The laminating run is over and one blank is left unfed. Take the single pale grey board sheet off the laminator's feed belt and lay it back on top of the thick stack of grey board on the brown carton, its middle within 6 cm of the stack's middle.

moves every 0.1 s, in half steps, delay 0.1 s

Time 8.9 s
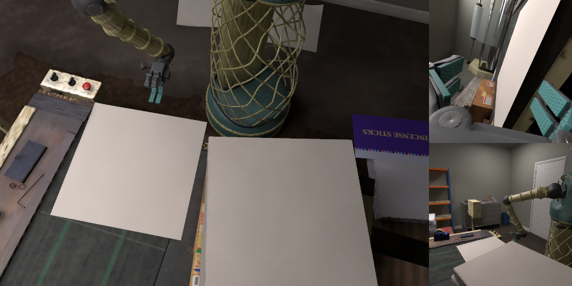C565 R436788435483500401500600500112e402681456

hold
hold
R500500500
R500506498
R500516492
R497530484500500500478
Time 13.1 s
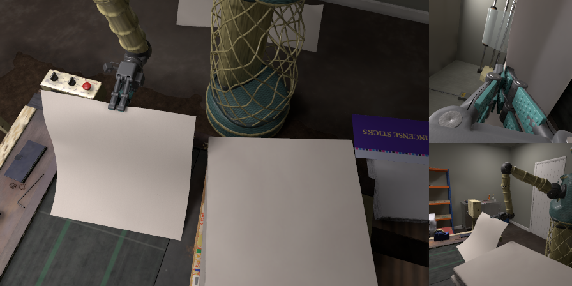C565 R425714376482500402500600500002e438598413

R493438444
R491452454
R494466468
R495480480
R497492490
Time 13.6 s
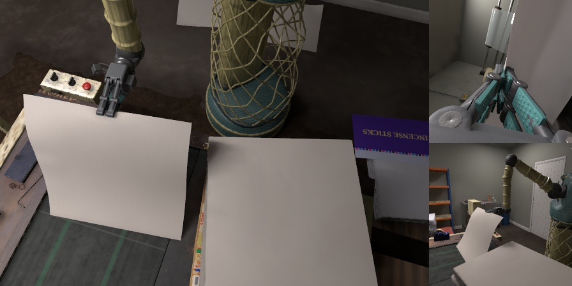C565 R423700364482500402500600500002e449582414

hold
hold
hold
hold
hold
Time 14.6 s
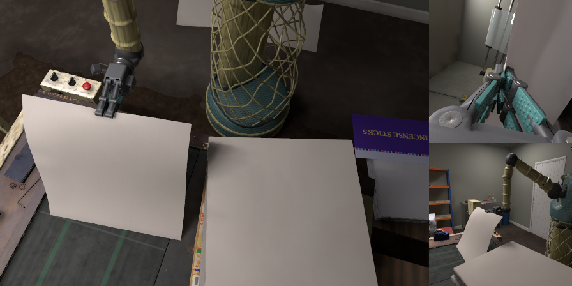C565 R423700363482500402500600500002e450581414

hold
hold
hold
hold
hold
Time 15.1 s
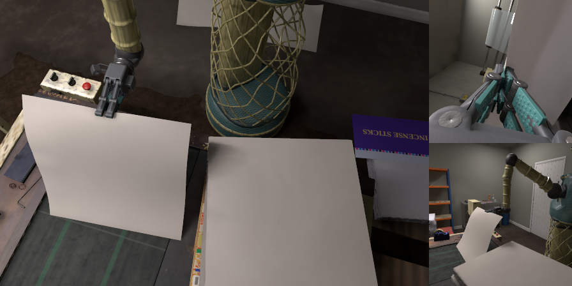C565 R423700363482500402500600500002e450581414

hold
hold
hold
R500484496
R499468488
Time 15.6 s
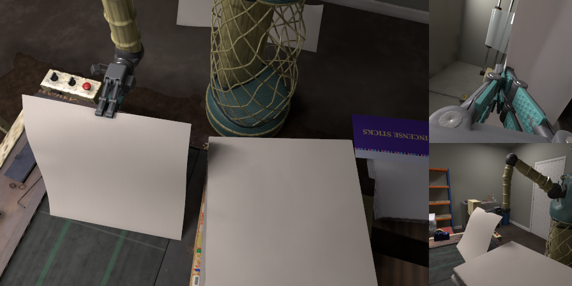C565 R423700363482500402500600500002e450581414

R499448478
R498430468e566446498
R498414460e594440489
R500404456e586436505
R500398456e573436520
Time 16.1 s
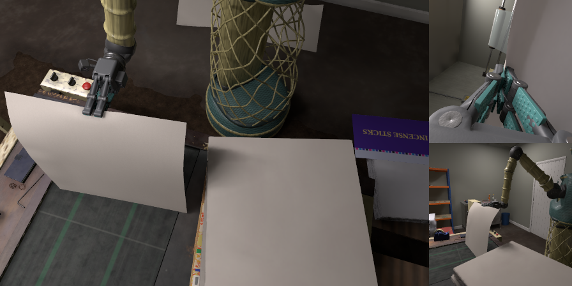C565 R421682354483500402501600500002e464568414

R496396458e592450503
R496398456e590458501
R497402450e565458516
R493404448e548456529
R485404451e544460534
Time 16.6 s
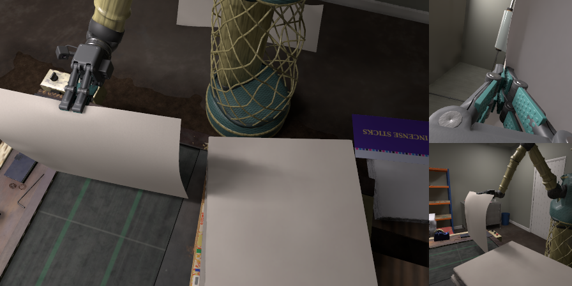C565 R420654341482500402500600500002e487553418

R485406453500500500500e550464529
R497404452e578480502
R519408449e584486495
R541420448e569484508
R564442454498498502500e561488509
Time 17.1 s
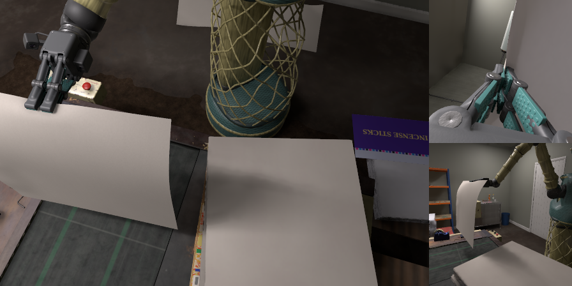C565 R419630326483500401500600500002e505545422

R584466459e562494503
R596488457500496500500e566498498
R600500452e570502496
R602504454500496500500e570506498
R604500460500496500500e570508498
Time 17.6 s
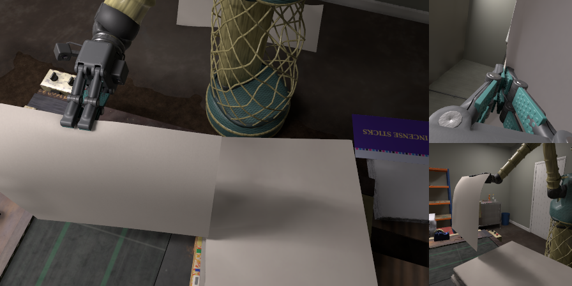C565 R443623313485500401500600500002e523543423

R604496464500496500500e570508500
R604496462500496500500e568510500
R602500460500496500500e568512500
R600502458500496500500e560510505
R602500458500496500500e547506509
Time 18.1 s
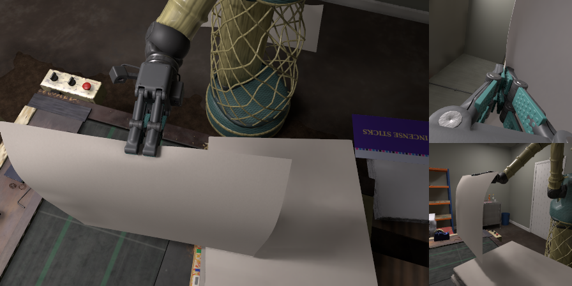C565 R472623302489500401500600500002e543546423

R602500462500496500500e548510507
R602498462500496500500e556516503
R604500460498496500500e562520501
R604504458500496500500e562524501
R602504458500496500500e560526503
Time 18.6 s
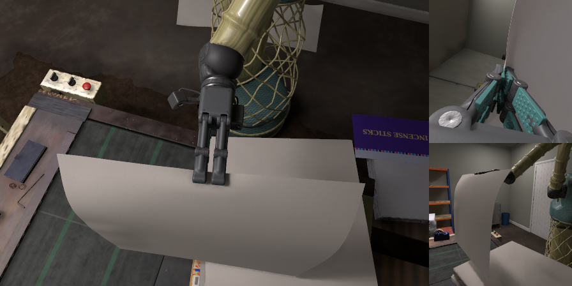C565 R500624290492500400500600500002e558549424

R600502460500496500500e558528503
R600500462500496500500e558528503
R602500460500496502500e556530501
R604504460498496500500e554532501
R602504460498496500500e552534501
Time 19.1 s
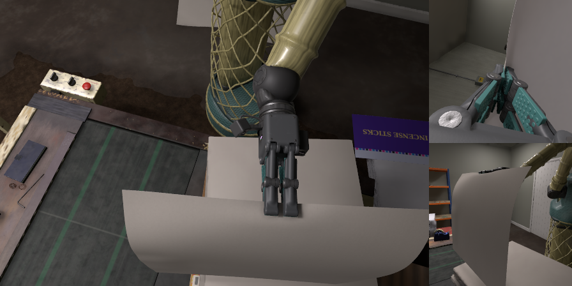C565 R528625278495500400500600500002e575557424

R600504462500496500500e550534501
R595508471500496500500e548534503
R585516485e542530506
R565530512e521508509
R544542540500498500500e495484512
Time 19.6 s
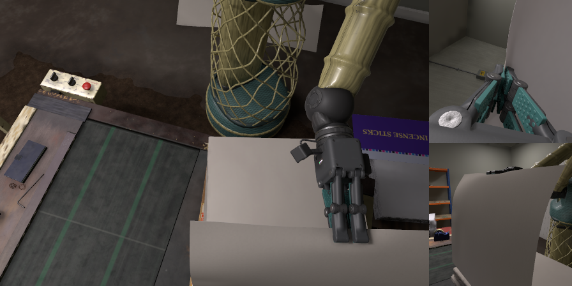C565 R553628270498500400500600500002e588566425

R522548567e473464516
R507552588e463456518
R501550596e471460522
R499550598e471466520
R501550598e473470516
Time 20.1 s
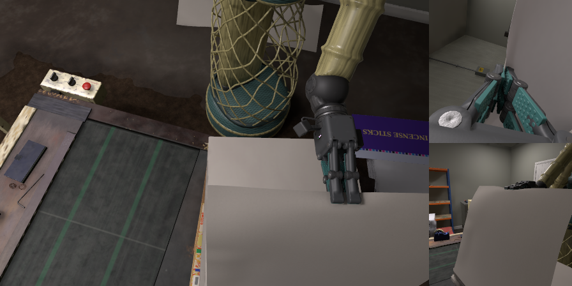C565 R558642291499500400500600500002e584559430

R499550596e487482513
R499556594e476484499
R499562592e483496491
R499568586e509514487
R501572582e527530484
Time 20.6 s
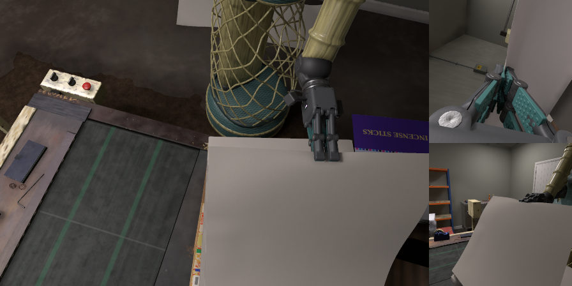C565 R558658317499500400500600500002e579554432

R502576578e533540476
R500582576e526548464
R498586570e491546440
R498588566e486554433
R497590562e513570441
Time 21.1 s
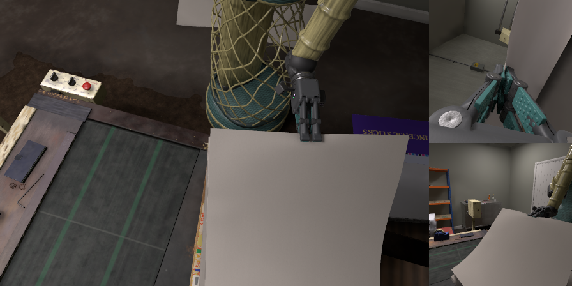C565 R559680338498500400500600500002e583564423

R499592562e529584446
R503590560e533594450
R501592558e531600452
R499594554e530606454
R499596552e542616468
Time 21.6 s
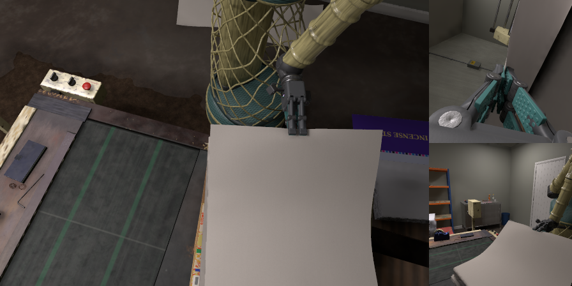C565 R559706354499500400500600500002e590587408

R501596546e543622476
R502596542e529618474
R502590534e515606475
R497580526e509592479
R499566518e505574486
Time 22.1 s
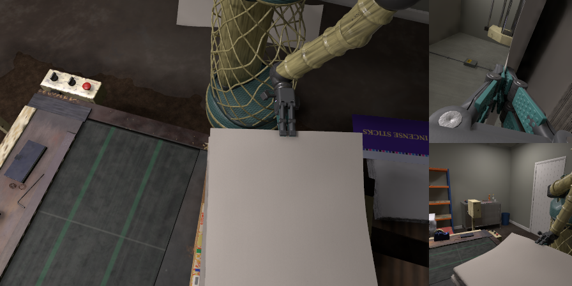C565 R559732365498499400500600499002e598618400

R501552514e506556492
R501534510
R500522506
hold
R500504502
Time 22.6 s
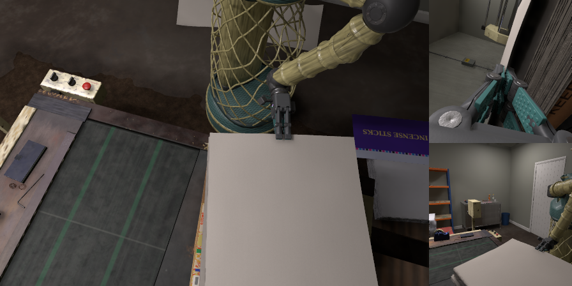C565 R559743368498500400500600500002e599633398

hold
hold
R500498500
hold
R498500498
R498500498
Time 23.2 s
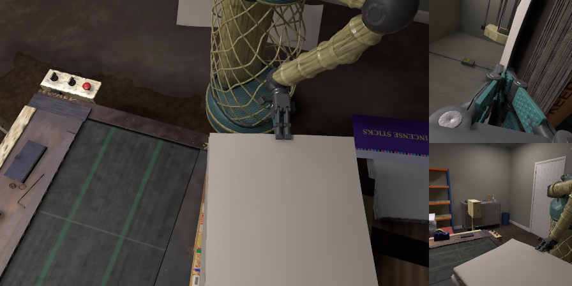C565 R559743368498500400500600500002e599633398

hold
hold
R500498500500500500512
hold
hold
hold
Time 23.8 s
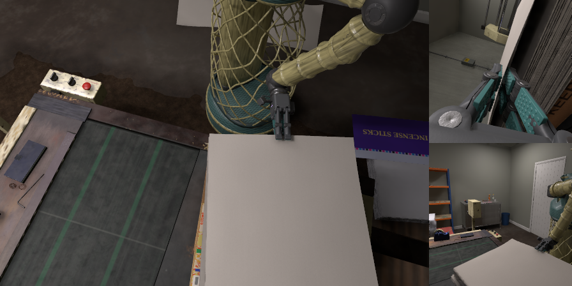C565 R558743368499500400500600500014e599633397

R500500502
R501500512
R501498524
R500498538
R497498550500500500509
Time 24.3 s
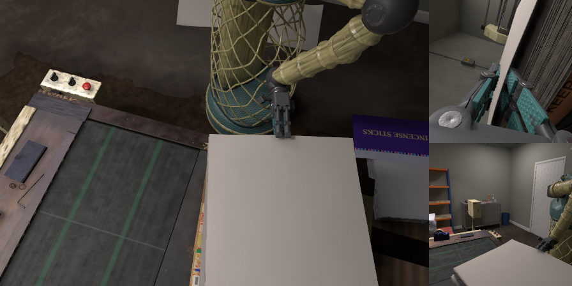C565 R559743370499500400500600500014e599634398

R489498559e508528506
R483500563500500500540e525538519
R481500557498500500540e523542517
R484500545498500500540e517536513
R491500527500500500540
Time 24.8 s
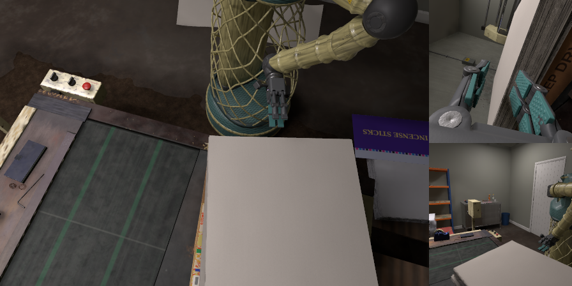C565 R556742386499500400500600500060e604641400

R496498508500500500537
hold
hold
hold
hold
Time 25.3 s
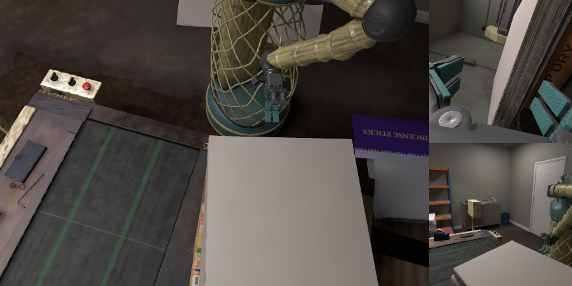C565 R554742389499500400500600500112e605643401

R500502500
hold
hold
hold
hold
hold
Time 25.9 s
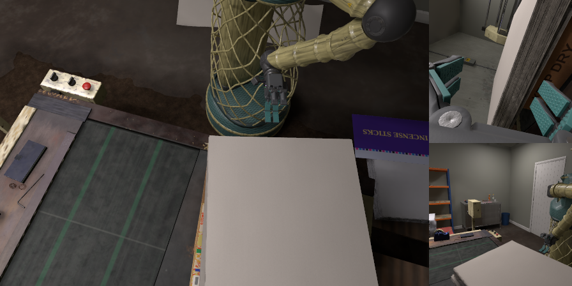C565 R554743389499500400500600500112e605644401

hold
hold
hold
hold
hold
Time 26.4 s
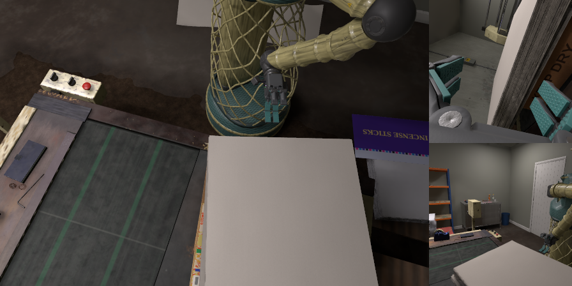C565 R554743389499500400500600500112e605644401

done
